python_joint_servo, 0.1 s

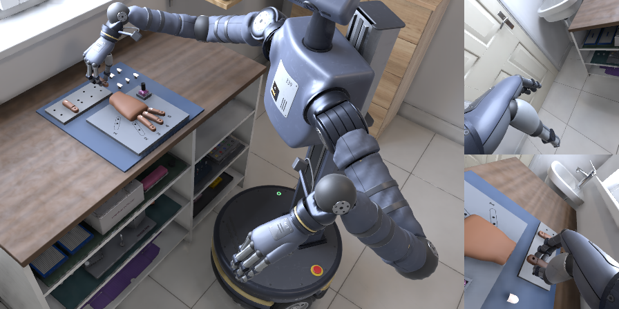R joints 37 55 -18 86 76 -75 -25, 583 -393 82, 3 3 -100, 83 55 4, 13, tips 15 33 124, 24 61 126, 6 61 125, -10 40 59, -21 40 53. L joints -27 67 67 127 83 -97 15, 351 458 232, 0 0 -100, -100 0 0, 96, tips 15 12 123, 21 -106 124, 4 -106 125, -13 -107 122, -28 -104 102. Torso joints 579. Base. Camera 622 866 1032, -27 -63 -73, -95 31 8
right.servo_j([0.652, 0.952, -0.312, 1.505, 1.320, -1.306, -0.435])
right.gripper.move(0.013)
right.move_thumb(0.015, 0.033, 0.124)
right.move_index(0.024, 0.061, 0.126)
right.move_middle(0.006, 0.061, 0.125)
right.move_ring(-0.010, 0.040, 0.059)
right.move_little(-0.021, 0.040, 0.053)
left.servo_j([-0.467, 1.172, 1.173, 2.213, 1.450, -1.697, 0.270])
left.gripper.move(0.096)
left.move_thumb(0.015, 0.012, 0.123)
left.move_index(0.021, -0.106, 0.124)
left.move_middle(0.004, -0.106, 0.125)
left.move_ring(-0.013, -0.107, 0.122)
left.move_little(-0.028, -0.104, 0.102)
torso.move(0.579)
base.move(0.000, 0.000, 0.000)

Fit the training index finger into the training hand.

right.servo_j([0.607, 0.965, -0.320, 1.719, 1.228, -1.304, -0.172])
right.gripper.move(0.000)
right.move_thumb(0.016, 0.042, 0.122)
right.move_index(0.023, 0.057, 0.124)
right.move_middle(0.006, 0.058, 0.124)
right.move_ring(-0.010, 0.041, 0.058)
right.move_little(-0.021, 0.041, 0.053)
